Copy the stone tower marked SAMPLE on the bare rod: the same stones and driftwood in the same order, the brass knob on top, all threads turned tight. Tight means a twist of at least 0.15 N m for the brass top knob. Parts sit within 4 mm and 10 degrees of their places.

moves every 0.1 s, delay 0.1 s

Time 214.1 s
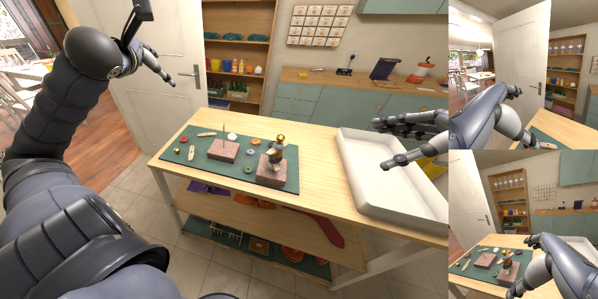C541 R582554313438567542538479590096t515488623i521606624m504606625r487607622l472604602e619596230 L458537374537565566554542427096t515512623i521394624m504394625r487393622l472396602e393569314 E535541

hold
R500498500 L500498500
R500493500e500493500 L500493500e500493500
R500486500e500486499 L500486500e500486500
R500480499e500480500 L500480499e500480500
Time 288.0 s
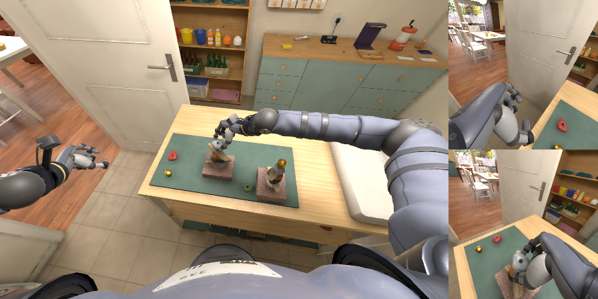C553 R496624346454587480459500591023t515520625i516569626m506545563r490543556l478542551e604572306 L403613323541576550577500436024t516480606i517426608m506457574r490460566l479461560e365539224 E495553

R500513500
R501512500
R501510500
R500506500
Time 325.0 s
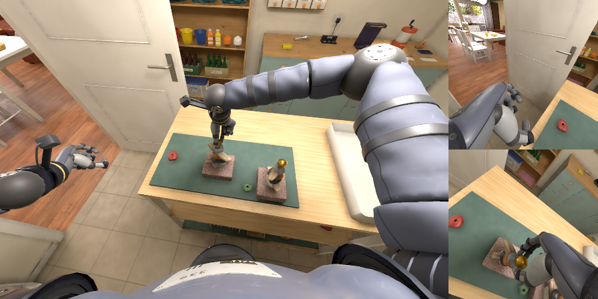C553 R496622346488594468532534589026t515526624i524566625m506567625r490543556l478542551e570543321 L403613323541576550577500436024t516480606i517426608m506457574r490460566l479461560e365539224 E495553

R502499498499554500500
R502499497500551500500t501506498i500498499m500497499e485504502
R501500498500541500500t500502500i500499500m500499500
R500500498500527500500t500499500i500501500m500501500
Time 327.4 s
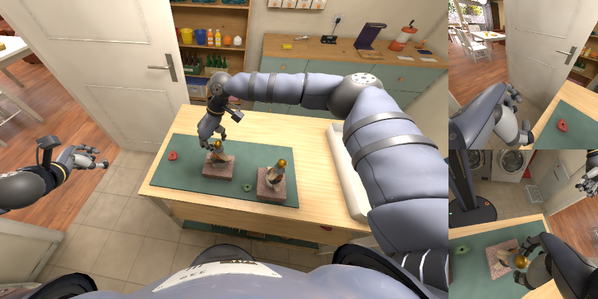C553 R496623345528594520424534445037t515521624i524573625m506572626r490540566l478539559e571556322 L403613323541576550577500436024t516480606i517426608m506457574r490460566l479461560e365539224 E495553

R503500499500447500500e484502502
R503500499500447500500
R503499500500447500500
R503500500500450499500t500504500i500495500m500495500e487497501
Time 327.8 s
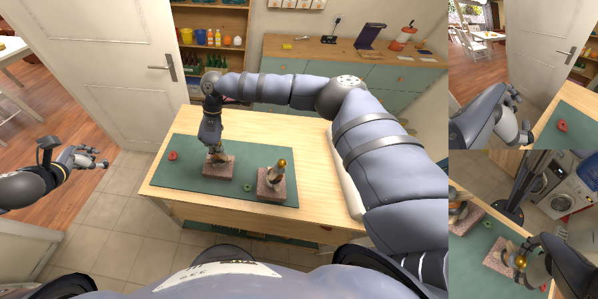C553 R496623345504594534489534407037t515521624i524573625m506572626r490540566l478539559e565557323 L403613323541576550577500436024t516480606i517426608m506457574r490460566l479461560e365539224 E495553

R502500500500460499500
R502500500500472500500t500504500i500495500m500495500
R501500500500485500500t500504501i499499500m500499500
hold
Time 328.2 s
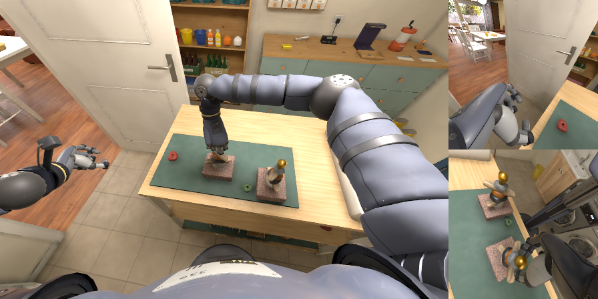C553 R496623345486594531538534414029t515524624i524568626m506568626r490540566l478539559e561557323 L403614323541576550577500436024t516480606i517426608m506457574r490460566l479461560e365540224 E495553

Rt500501499i499497499m500498499
R500500500t501505498i500494499m500495498r500500498l501500499
R500500500500503500500t501508498i500493499m500493498r500500497l501500497
R499500500500513500500t501508498
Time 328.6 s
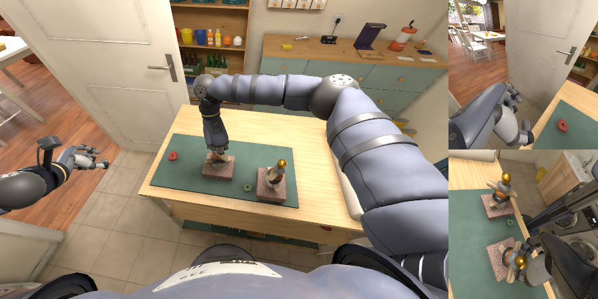C553 R496623345486594531539534415027t515526624i524567625m506567625r490540565l479539559e561557323 L403613323541576550577500436024t516480606i517426608m506457574r490460566l479461560e365540224 E495553

R499499500500525500500t501508498r500500497e503498500
R498499500500539500500t501508498r500500497l501501498
R497499500500549500500l501501498
R497500501500553501500r500500497l500501498e514500499
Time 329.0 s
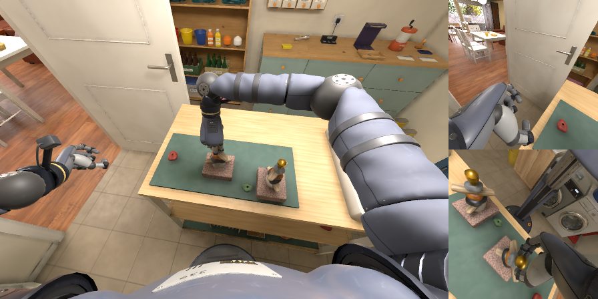C553 R496623345502594534497534406026t515526624i524567626m506567625r490540561l479540556e562557323 L403613323541576550577500436024t516480606i517426608m506457574r490460566l479461560e365539224 E495553

R497500501501554501500
R498499501501554500500r500501497l500500498
R498499502500554500500e516494498
R498499503500554501500r500501498l500501498
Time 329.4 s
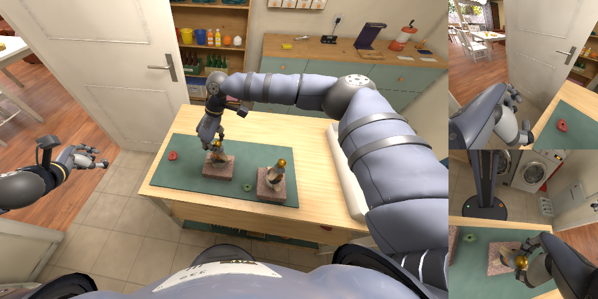C553 R496623345527594522429535439026t514526624i524567626m506567625r490540559l479540553e568557322 L403613323541576550577500436024t516480606i517426608m506457574r490460566l479461560e365539224 E495553

R499499503500553501500e513490498
R499499503500553500500
R500499503500554500500r499501499l500501499e507483498
R500499502501555500500
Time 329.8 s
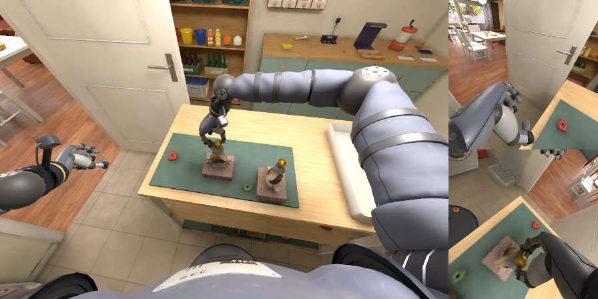C553 R496623346535594496407535511025t513526624i525567626m506566625r490541557l478541552e574552321 L403613323541576550577500436024t516480606i517426608m506457574r490460566l479461560e365539223 E495553

R500499501500554500500t505508499i498494498
R501499500500554501500t507508498m500498499r500502499
R501499500501552500500t506506499i499496499r500501499e494488500
R500499500500542500500t501502500i500499500m500499500r500499500
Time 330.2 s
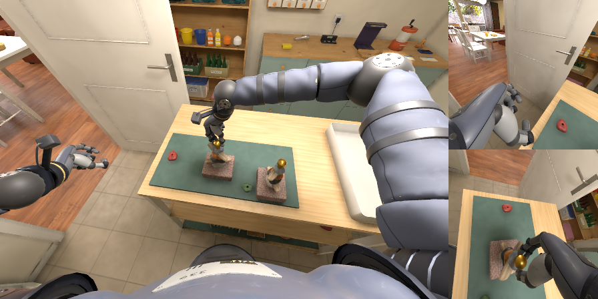C553 R496623346520594472445534576024t511526624i524566625m506565625r490543556l478542551e575546320 L403613323541576550577500436024t516480606i517426608m506457574r490460566l479461560e364539223 E495553

R500498500501527500500t499500500i501501500m500501500r500499501
R499498498505504501500t499499500i501503500m500502500
R499499497510484504500t500498500i500504500m500503500e511496497
R501500497514468508500t501496500i500506500m500505500l500500501
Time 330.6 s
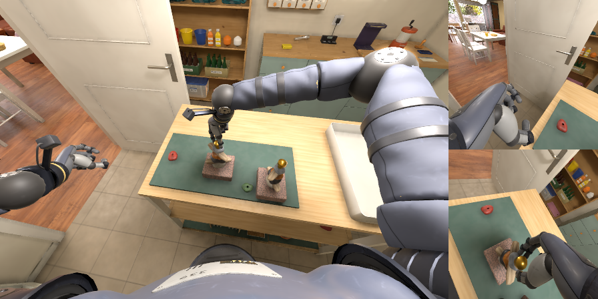C553 R496623346510596473464528589029t510524624i525568625m506567625r490542557l478542551e575544320 L403613323541576550577500436024t516480606i517426608m506457574r490460566l479461560e365539224 E495553

R503500496516461511500t505501500i499494500m500501500r500499509l501497509
R503500496513466511500i499494500l501497508
R503501498509476509500t504501500m501500500e522504492
R501501500504488505500i500496499m500501500l500500502
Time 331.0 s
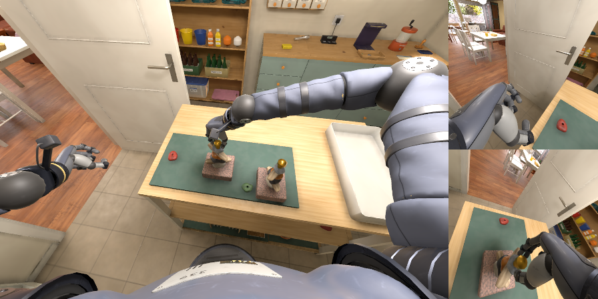C553 R496623345502600498422503563029t514523624i524566626m506569625r490540565l479539559e587546317 L403613323541576550577500436024t516480606i517426608m506457574r490460566l479461560e364539224 E495553

R500500500501496501500t501504500i500497499m500499500
Rt501509499i499495499m500496499r500500498l500501498
Rt501510498i499495498m500495498r500500497l501500497
Rt500506499i499496499m500497499
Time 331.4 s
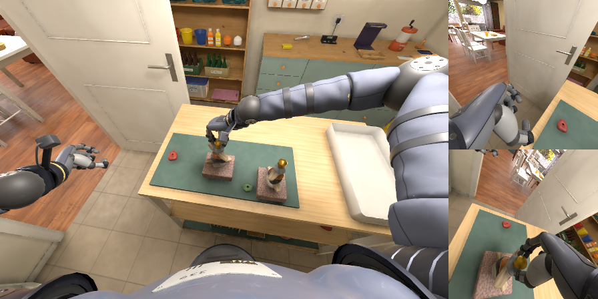C553 R496623346500600500418500557026t515525624i524565625m506567625r490541565l479539559e590546316 L403613323541576550577500436024t516480606i517426608m506457574r490460566l479461560e365539224 E495553

Rt500506499i499494499m500498500r500500497l501500498
Rt500510498i499491498m500496499r500500497l500500498
Rt501514496i499490497m500494498l500500498
Rt501515496i499490497r500500497l500500498
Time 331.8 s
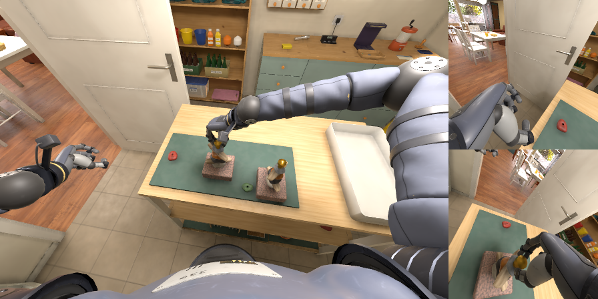C553 R496623346500600500418500557024t515526624i524564626m506565624r490541561l479539555e590546316 L403613323541576550577500436024t516480606i517426608m506457574r490460566l479461560e365539224 E495553

Rt502516496i498490497m500494499l501501498
R501500500500504500500r500501497l501501498
R500500500500509500500l500501498
R500500500500515500500r500501498
R501500500500522500500t503517496i499489497m499494498l500501499
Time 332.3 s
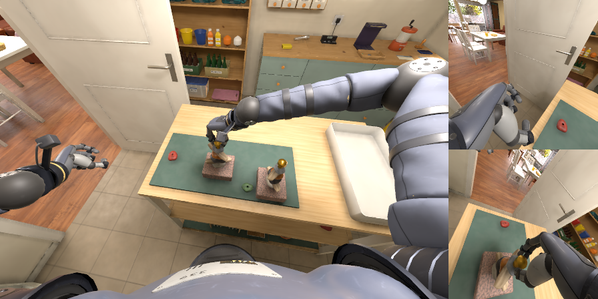C553 R496623346500600500422500563023t514526624i524564625m507565625r490541558l479540553e590546316 L403613323541576550577500436024t516480606i517426608m506457574r490460566l479461560e365539224 E495553

R501500500500526500500t504519495i498488497m499493497r500501499l500501499
R501500500500526500500t505520494m499492496
R501500500500526500500t506520494r499501499
R501500500500526500500i498488496e482502506
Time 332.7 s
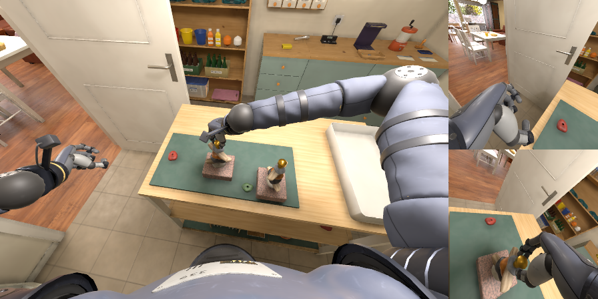C553 R496623345500600500449500586022t512527624i524563626m506565625r490542557l478541551e587551318 L403613323541576550577500436024t516480606i517426608m506457574r490460566l479461560e365539224 E495553

R501500500500526500500t508519495m500491497
R501500500500527499500
R500500500499527499500
R500500500499526500500t510519494
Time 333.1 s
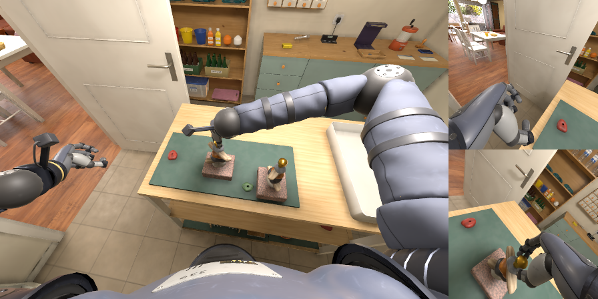C553 R496621345500600501487499599022t511527624i525562626m506566625r490542556l478542551e578551320 L403612323541576550577500436024t516480606i517426608m506457574r490460566l479461560e365538223 E495553

R501500500500523500500e479502504
R501500500500518499500t511520494
R501500499500511499500
Rt512520494m499490496
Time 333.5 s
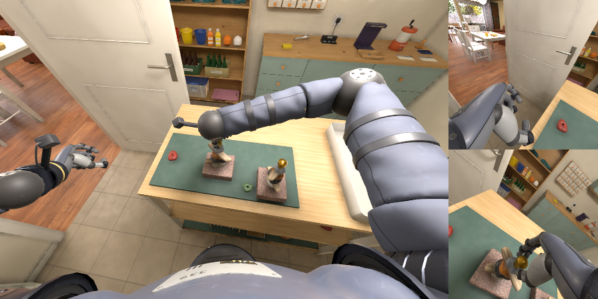C553 R496623345500600500520500598022t511528624i525562625m506566625r490542556l478542551e569554322 L403613323541576550577500436024t516480606i517426608m506457574r490460566l479461560e365539224 E495553

hold
Rt513519494i496489496
Rt511519494i497489496
Rt503509498i498495498m500495498
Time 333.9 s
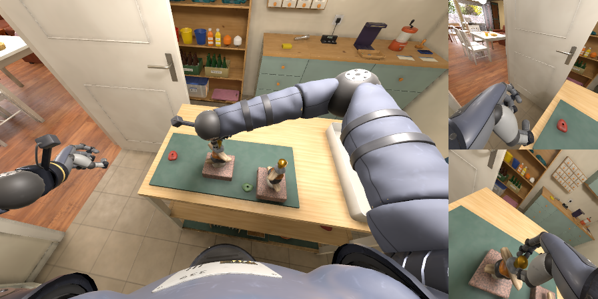C553 R496622345500600500524500597021t515528624i525562625m506566625r490542556l478542551e568554322 L403613323541576550577500436024t516480606i517426608m506457574r490460566l479461560e365539223 E495553

R502500499t492498500i501500500m501500500
Rt492497500i501502500m500502500
Rt492496500i501504500m500503500
Rt496496500i500504500m500504500
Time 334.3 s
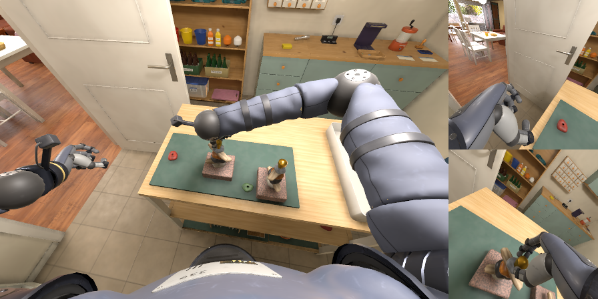C553 R496622346500600500524500597024t515526624i526563625m506567625r490542556l478542551e568554322 L403613323541576550577500436024t516480606i517426608m506457574r490460566l479461560e365539224 E495553

Rt499491500i501512500m500508500r500499502l500499501
Rt502492500i498512500r500499504l501497503
Rt503495500i498509500m501505500r501497505l501498505
Ri498503500r500499506l500499503
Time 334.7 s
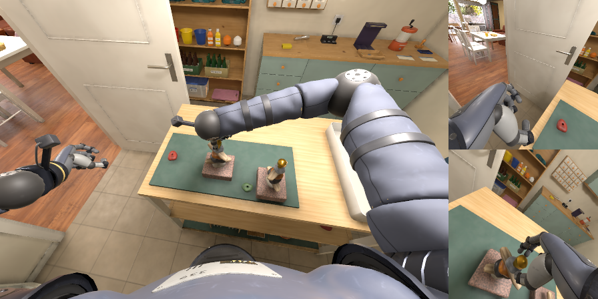C553 R496622345500600500524500597041t512519624i526574625m506575625r490541558l478540552e568554322 L403613323541576550577500436024t516480606i517426608m506457574r490460566l479461560e365539224 E495553

Ri499500500r500500504l500500502
Rr500501503l500500502
Rr500500502
Rr500500502
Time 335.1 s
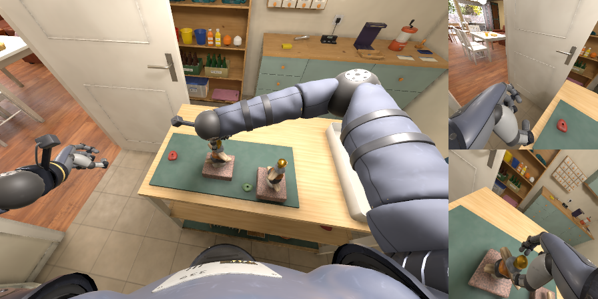C553 R496622345500600500524500597045t514517624i524577625m507576625r490541564l478539557e568554322 L403613323541576550577500436024t516480606i517426608m506457574r490460566l479461560e365539224 E495553

Rl501500502
Rr500500501
R500500500500493500500
R501500500500481500500l500500501
R501500500500467500500e530493495
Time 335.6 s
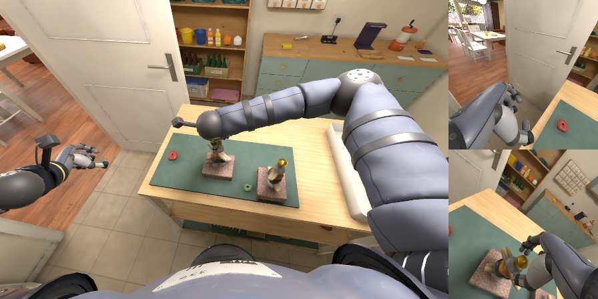C553 R496623345500600500516500599045t514517624i524577625m507576625r490540566l479539559e569554322 L403613323541576550577500436024t516480606i517426608m506457574r490460566l479461560e365539224 E495553

R501500500500454500500i500499500
R502500499500454501500t501505500i500495500m500495500e537492489
R502500500500463501500
R500499500500477501500i500495500
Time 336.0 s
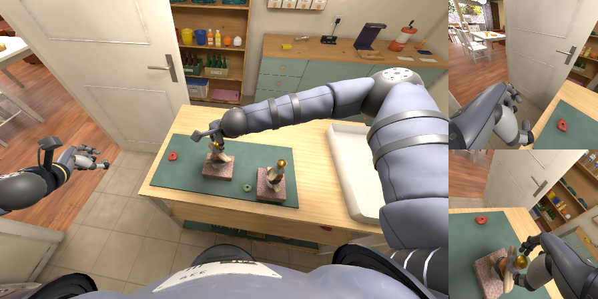C553 R496623345500600500455500589040t515519624i524574625m507574625r490540566l479539559e583551319 L403613323541576550577500436024t516480606i517426608m506457574r490460566l479461560e364539224 E495553

R499499501500491501500t500503500i500495500m500495500
Rt500503500i500495500m500495500
R500500500i500495500
Rt500503500i500495500m500495500
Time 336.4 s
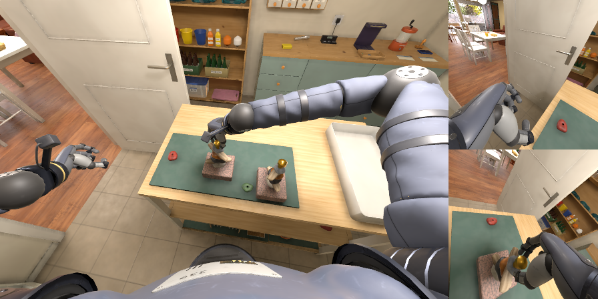C553 R496623346500600500443500582030t515523624i524568625m507568625r490540566l479539559e588550317 L403613323541576550577500436024t516480606i517426608m506457574r490460566l479461560e365539224 E495553

Rt500503500i500495500m500495500
Rt500504500i500495500
Rt500501500i500498500m500499500
Rt500506499i499497499m499498499r500500499l500500499
Rt501510498i499496498m499496498r500500497l501500497
hold
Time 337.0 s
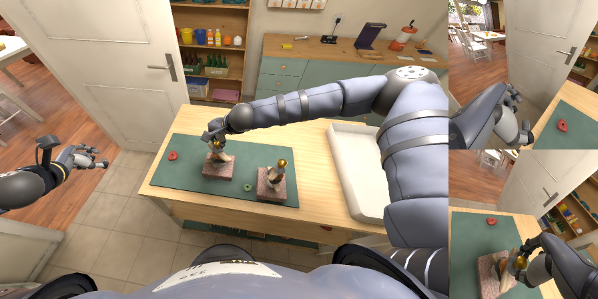C553 R496623346500600500443500582025t515525624i524564626m506565626r490540566l479539559e588550317 L403613323541576550577500436024t516480606i517426608m506457574r490460566l479461560e365539224 E495553

Rt501510498i499494498m500494498r500500497
Rt501513497i499492498m500493498r500500497l501501498
Rt502519494i498489497m500490496l501500498
Rt502520494i498489497m500489496r500500497l500500498
Rt502520494i498489497r500500497l500500498
R501500500500501500500l500500498
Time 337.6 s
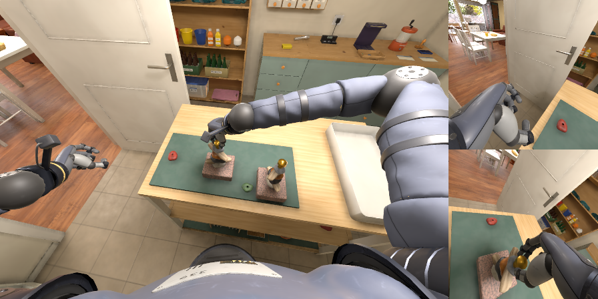C553 R496623346500600500443500582023t515527624i524563625m506564625r490540561l479539555e587550317 L403613323541576550577500436024t516480606i517426608m506457574r490460566l479461560e365539224 E495553

R501500500500505500500r500501497l500501498
R500500500500510499500
R500500500500516500500
R501500500500520500500e486500505
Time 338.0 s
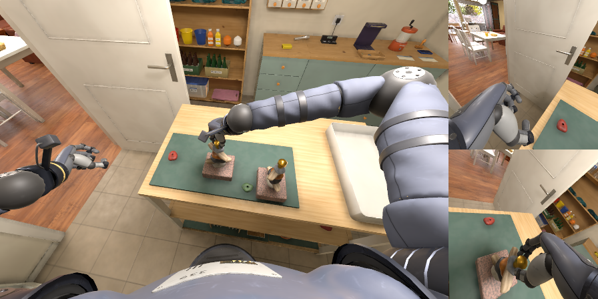C553 R496623346500600500449500586023t514526624i524563626m507565625r490541557l479540552e586551318 L403613323541576550577500436024t516480606i517426608m506457574r490460566l479461560e365539224 E495553

R501500500500521500500t505521494r499501499l500501499
R501500500500522500500
R501500500500522500500t509521494m499488495
R502500500500521499500t510520494r500502499
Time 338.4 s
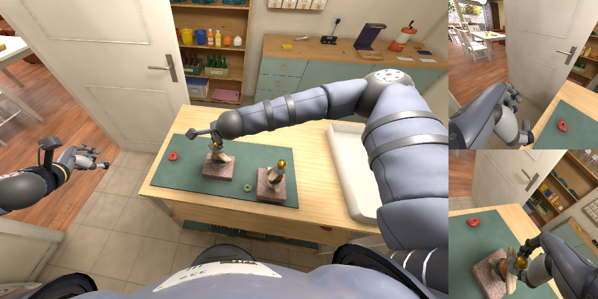C553 R496624345499600500478500598022t510527624i524562625m507565626r490542556l478541551e580553320 L403614323541576550577500436024t516480606i517426608m506457574r490460566l479461560e365540224 E495553

R502500500499517499500t512520494i498492497l500501500e484500504 Le501500500
R502500500499512500500
R503500499500507500500t513520494
hold
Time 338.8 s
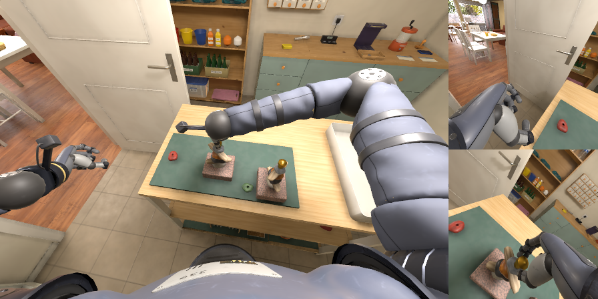C553 R496623345499600500503500600021t509527623i524561625m507566626r490543556l478542551e574553321 L403613323541576550577500436024t516480606i517426608m506457574r490460566l479461560e365539224 E495553

Rt514520494m498486494
hold
R501500500500500500500
hold
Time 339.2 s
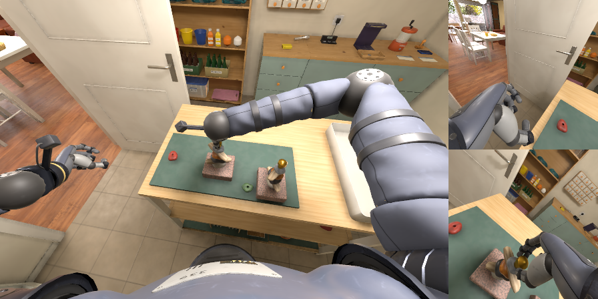C553 R496623345499600500505500600021t515528624i525561625m506566626r490543556l478542551e573554321 L403613323541576550577500436024t516480606i517426608m506457574r490460566l479461560e365539224 E495553

Rt501517495i498492497
hold
Rt496511497i498494498m500489496
Rt499504499i499498500m500496499
Rt500499500i500501500m500501500
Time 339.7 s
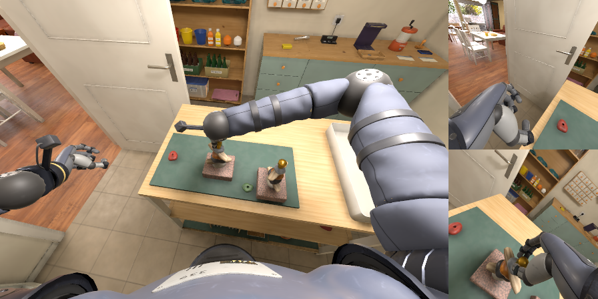C553 R495623346499600501505500600017t523531623i523560625m505565625r490543556l478542551e573554321 L403613323541576550577500436024t516480606i517426608m506457574r490460566l479461560e365539223 E495553

Rt500498500i501502500m500502500
Rt500497500i500503500m500503500
Rt499496500i500504500m500504500
Rt496488501i500513500m500509500r500499502l500500502
Rt493488501i500515500r500498506l501498505
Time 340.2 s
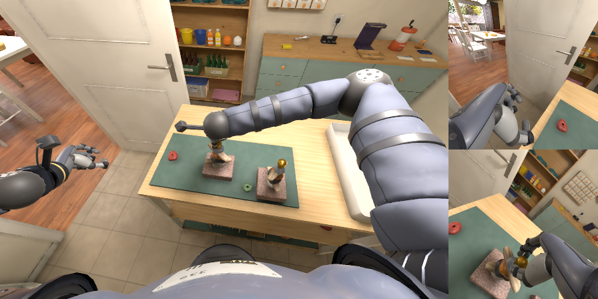C553 R496623346499600500505500600025t524527623i524565625m505569626r490543556l478542551e573554321 L403613323541576550577500436024t516480606i517426608m506457574r490460566l479461560e365539224 E495553

Rt493492501i500510500m501505500r500498504l501496505
Rt495498500i499503500r500498506l501498505
Rr500499505l500500503
Ri500499500l500500503
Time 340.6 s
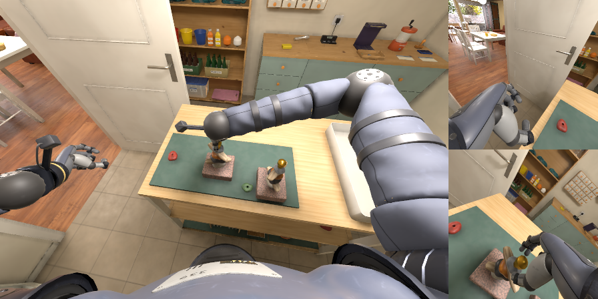C553 R496623346500600500505500600045t516517624i524578625m506576626r490541561l479539556e573554321 L403613323541576550577500436024t516480606i517426608m506457574r490460566l479461560e365539224 E495553

Rt499500500i500499500
Rr500500501
Rr500500501
R500499499t500497500i500503500m500504499
R501491499500502500500t500492500i500508500m500508499
R504481498500505499500
